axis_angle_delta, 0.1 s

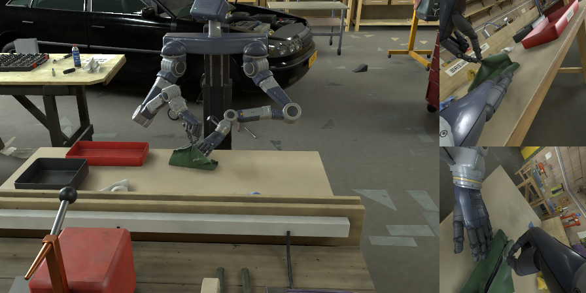R 464 -77 934, 30 -7 -95, 23 97 1, 0, tips 15 40 123, 16 54 124, 7 45 63, -11 43 56, -22 42 51. L 360 -33 797, 17 -23 -96, -79 54 -27, 30, tips 55 -104 75, 27 -143 97, 4 -154 102, -17 -145 97, -39 -123 85. Base. Camera 2239 151 1744, -90 -5 -43, -6 100 -1

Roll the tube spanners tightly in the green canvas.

right position: 0.0 0.0 0.0; thumb: 0.3 2.4 -1.1; index: 0.5 -2.3 -1.2; middle: 0.0 -0.1 0.1; ring: 0.0 0.0 0.0; little: 0.0 0.0 0.0
left position: -0.6 0.1 0.1; rotation: -0.62 0.78 -0.02 0.4; gripper: 3.0; thumb: 0.0 0.0 0.0; middle: 0.0 0.0 0.0; ring: 0.0 0.0 0.0; little: 0.0 0.0 0.0
base: 0.0 0.0 0.0
